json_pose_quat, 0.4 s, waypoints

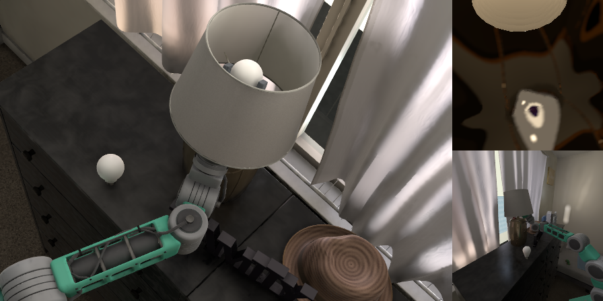R 472 -529 397, 53 -22 82, 54 83 -12, 59. Camera -161 -346 1271, 48 -15 -87, -2 -99 16
{"arm": {"position": [0.472, -0.529, 0.397], "rotation": [0.909, 0.028, 0.300, -0.288], "gripper": 0.059}}

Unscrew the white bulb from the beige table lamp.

{"arm": {"position": [0.475, -0.528, 0.397], "rotation": [0.814, 0.097, 0.284, -0.497], "gripper": 0.056}}
